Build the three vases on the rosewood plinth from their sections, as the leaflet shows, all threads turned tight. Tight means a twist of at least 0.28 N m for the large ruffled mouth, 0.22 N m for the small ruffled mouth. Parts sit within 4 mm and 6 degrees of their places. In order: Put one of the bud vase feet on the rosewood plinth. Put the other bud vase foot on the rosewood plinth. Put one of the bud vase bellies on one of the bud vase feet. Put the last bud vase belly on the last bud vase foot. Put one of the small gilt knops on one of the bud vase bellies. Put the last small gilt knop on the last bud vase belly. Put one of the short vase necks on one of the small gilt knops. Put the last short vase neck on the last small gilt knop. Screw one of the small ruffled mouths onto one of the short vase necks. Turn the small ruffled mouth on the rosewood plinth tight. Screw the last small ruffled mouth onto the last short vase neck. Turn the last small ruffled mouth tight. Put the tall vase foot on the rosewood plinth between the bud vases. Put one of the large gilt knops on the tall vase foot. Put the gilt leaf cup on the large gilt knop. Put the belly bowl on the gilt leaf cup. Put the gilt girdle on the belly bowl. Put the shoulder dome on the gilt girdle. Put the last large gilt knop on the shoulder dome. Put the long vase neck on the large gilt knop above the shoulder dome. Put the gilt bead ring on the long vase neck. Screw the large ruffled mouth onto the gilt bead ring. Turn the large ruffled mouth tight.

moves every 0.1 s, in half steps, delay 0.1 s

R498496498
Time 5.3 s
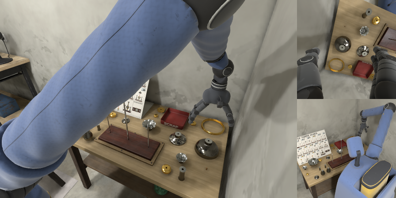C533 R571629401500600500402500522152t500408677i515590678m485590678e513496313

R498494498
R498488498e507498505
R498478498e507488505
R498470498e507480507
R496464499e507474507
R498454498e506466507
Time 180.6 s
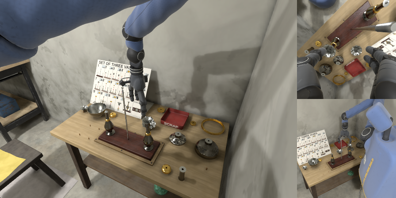C533 R484621429499600501462499592114t500428677i515565678m485564678e534476347

R447496568500462500500t500509500i500488500m500488500e487540578
R448494566502462500500t500509500i500488500m500488498e486538572
R448494564502462500500t500509500i500488496m500492498e484538571
R449496561502462500500t500509500i500495500m500495499e483540567
R449496561500460500500t500509500i500496497m500497498
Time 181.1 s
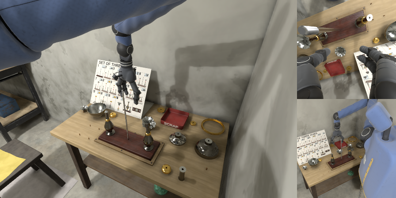C533 R470620447499600501432498573082t500441677i515546676m485547676e530485366

R449496561500460500500t500509499
R449498561502462500500t500501500i500498499m500498499
R449502559502462500500t500503500i500496499m500496499
R446504556502462500500t500505497i500500499m500500499
R444506554502462500500t500506500i500498500m500497500
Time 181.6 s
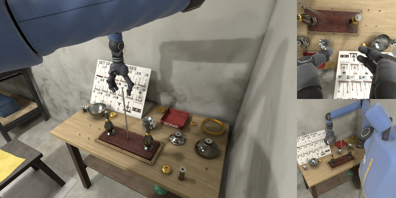C533 R458621462498600501412498547072t500449676i515544675m485544675e525496384

R443508552502462498500t500502499i500502500m500502500
R441512551500462498500t500501498
R438516547500462500500
R436520546502462500500m500501500
R437522542502462500500
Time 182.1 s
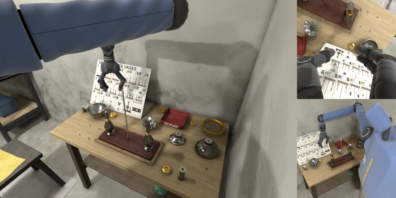C533 R441625478498600500401498510067t500454673i515544674m485544674e516512400

R436526538502460500500
R436530536502460500500
R435532532502462500500
R434534528502462500500
R436536525502462500500e446550546
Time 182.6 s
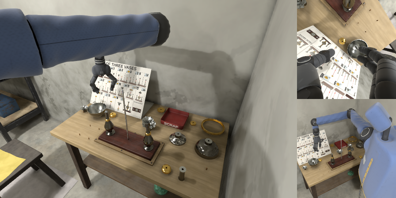C533 R424633489498600499403498474067t500454673i515544674m485544674e504529414

R433538524502462500500e444548544
R433538524502462500500e442536545
R435540522500462500500e443524542
R435536523502462502500e443512542
R435536523502462502500e441512541
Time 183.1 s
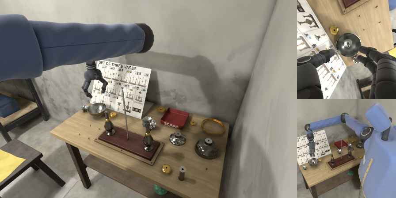C533 R407644496498600498419497442067t500454673i515544674m485544674e489539426

R435536523502462500500e437506542
R433538524502462500500e431510543
R430542527502464500500
R426546527502464500500
R426550527502468502500
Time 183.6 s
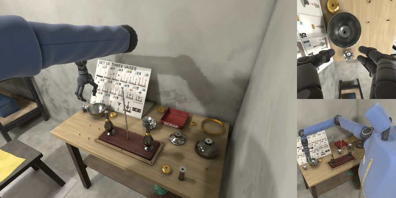C533 R389656503498600497444497418067t500454673i515544674m485544674e472542437

R431554524502476502500
R446554517502486500500
R467550509502492500500
R484540503502496500500
R496524499502498502500
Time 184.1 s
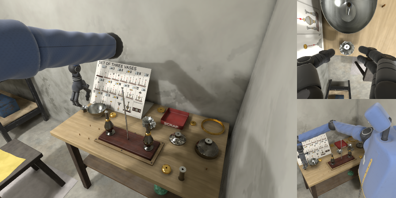C533 R375671509499600497458497409067t500454673i515544674m485544674e454551444

R497512496
hold
R498498498
R500498498
hold
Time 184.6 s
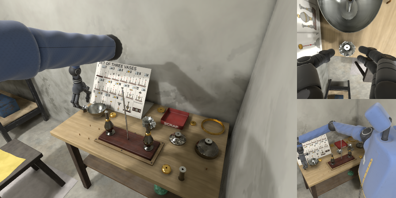C533 R375674509498600498459497409067t500454673i515544674m485544674e453553443

hold
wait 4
R499494496
hold
hold
hold
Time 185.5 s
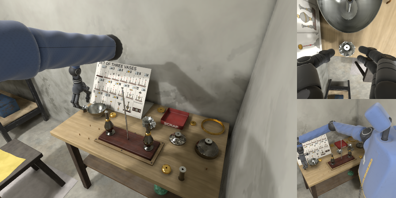C533 R375674509498600498459497409067t500454673i515544674m485544674e454553443

R501512496
R501528496
R499540496
R499542496
R499534496
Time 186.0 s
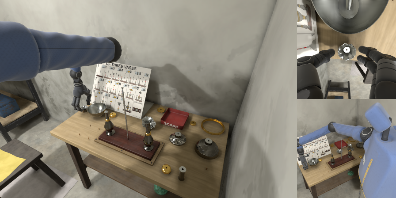C533 R375681509498600497459497409067t500454673i515544674m485544674e452555443

R502520498
R502508498
R499502496
hold
hold
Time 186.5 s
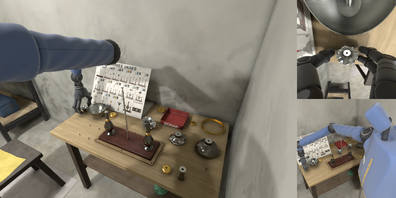C533 R375685509498600498459497409067t500454673i515544674m485544674e451558443

R500496498
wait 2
R500500498t500505493i500495493m500495493
R500504498t500505492
R499508496t500505493i500496493m500495493
R499506496t500503496i500496493m500496493
R500506498i500496493m500496493
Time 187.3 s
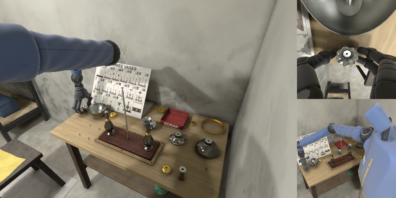C533 R375687509498600498459497409055t500460665i515538667m485538667e450559443

R500504498t500501497i500496494m500496494
R499504496t500501497i500496497m500496497
R502502498t500502496i500496499m500496499
R502502498t500503497i500495500m500495500
Rt500504498i500495500m500495500
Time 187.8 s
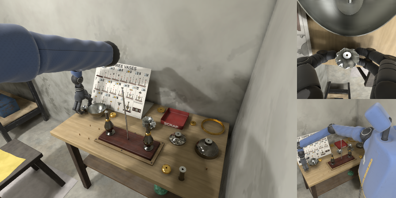C533 R375689509498600498459497409045t500463660i515532660m485531660e450560443

Rt500504499i500495500m500495500
Rt500503500i500495500m500495500
Rt500506500i500495500m500495500
Ri500495500m500495500
Rt500505500i500495500m500495500
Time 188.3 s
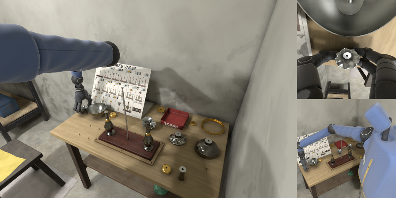C533 R375689509498600498459497409032t500470659i515524660m485524660e450560443

Rt500504500i500495500m500495500
Rt500504500i500495500m500495500
Rt500504500i500495500m500495500
Rt500501500i500495500m500499500
Rt500499500i500495500m500501500
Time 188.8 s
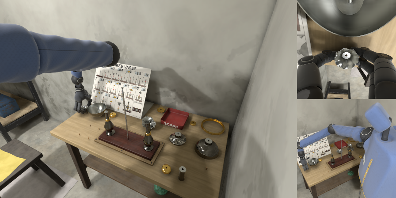C533 R375689509498600498459497409020t500475659i515517660m485518660e450560443

Rt500502499i500499499m500498499
Rt500506497i500498498m500495498
Rt500507497
Ri500497498
Rt500505498i500496498m500494498
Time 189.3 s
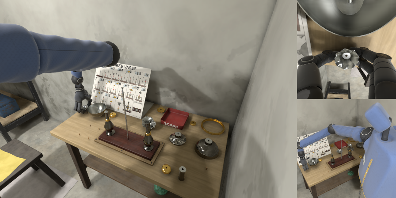C533 R375690509498600498459497409017t500477658i515516660m485518660e450560443

hold
Rt500505499
hold
Rt500506498
Ri500496499
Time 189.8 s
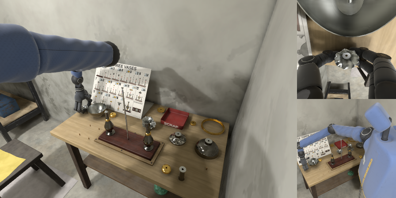C533 R375690509498600498459497409017t500477658i515515659m485517660e450560443

hold
R500494498m500493497
R500486498i500496498
R499474496t500506497
R501460496500496500500e501480506
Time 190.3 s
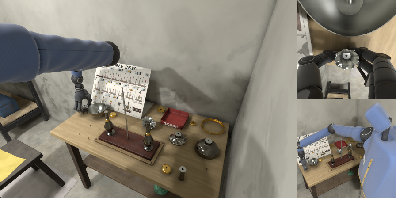C533 R375689509498600498459497409016t500477658i515515660m485517660e450560443

R503448493500490500500t500507497
R511440485500484500500i500496498
R519440476500476500500
R527444470500468500500
R528450468498464500500
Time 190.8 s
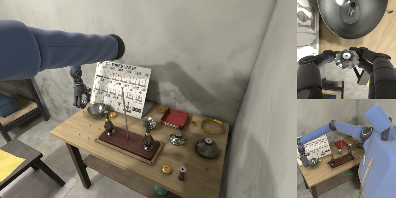C533 R377676506498600498470498405016t500477658i515515660m485517660e457552442

R525456470498464500500
R521460473498462500500
R523464473498462500500
R523464473498462500500
R523462473500462500500
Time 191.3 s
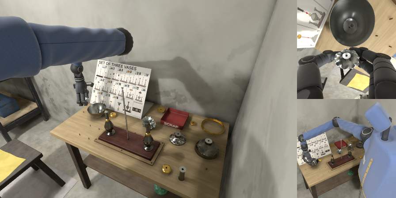C533 R385665498499600497507498400016t500477658i515515660m485517660e467545439

R523460473500462500500
R523462473498462500500
R521462473498462500500
R523464473498462500500
R523464473498462500500
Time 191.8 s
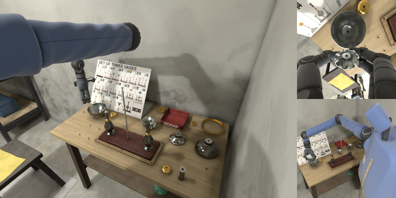C533 R391656492499600497542498409016t500477658i515515660m485517660e475540435

R525464472498462500500
R523464473498462500500m500492496
R525464470498462500500
R524466468498462500500
R526468468498462500500
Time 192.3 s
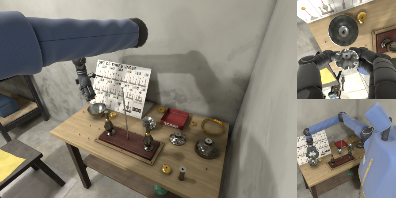C533 R397647485500600496571497429016t500477658i515515660m485517660e483535431

R526470468498464500500
R527472470498464500500
R526472468500462500500
R528474466500462500500
R530476465498462500500
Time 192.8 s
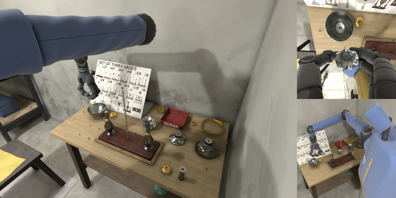C533 R405640477501600496591497458016t500477658i515515660m485517660e491531425

R530478465498462500500
R530480465498462500500
R529482463498462498500
R529482463498462498500
R529484463498462500500
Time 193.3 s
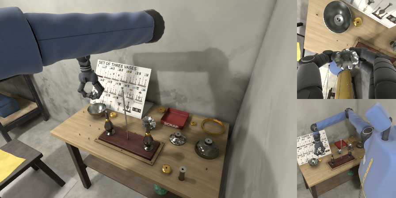C533 R412636468503600495600497492016t500477658i515515660m485517660e499527419

R531486463498462500500
R531488461500462500500
R531490461500462500500
R533492463498462500500
R533494461498462498500
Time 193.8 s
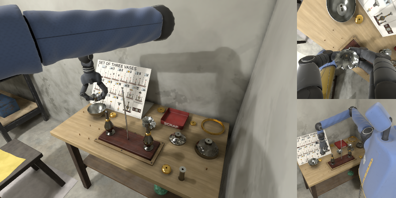C533 R420633460504600496597497524016t500477658i515515660m485517660e507523411

R534496458498464498500
R538496455498464500500
R541498451498468500500
R544500448500472500500e539484451
R541500451500480500500
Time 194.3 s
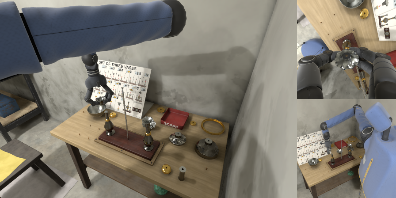C533 R431633447506600497582497557016t500477658i515515660m485517660e515518402

R536498458500488500500
R526498468
R514498479
R506498491
R503498493
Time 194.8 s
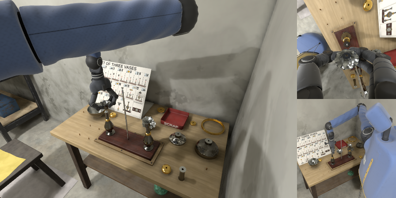C533 R438634440506600497578497563016t500477658i515515660m485517660e522515392

hold
hold
hold
R493502506500486500500
R487508515502474500500
